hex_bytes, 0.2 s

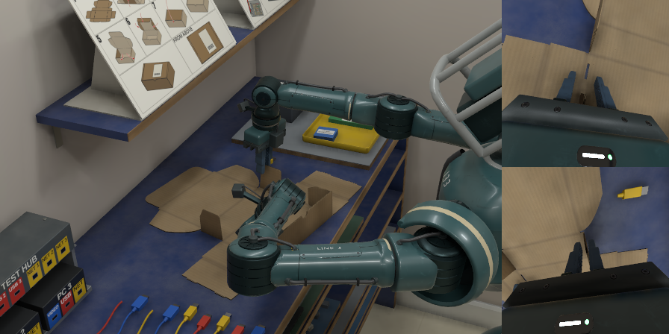R -8 965 1591, -7 100 5, 61 1 79, 13. L -58 1012 1343, -47 81 36, 60 -1 80, 36. Base. Camera 1851, -2 52 85, 100 4 0

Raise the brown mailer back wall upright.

807806804800800800E16800800800800800800ACC800800800
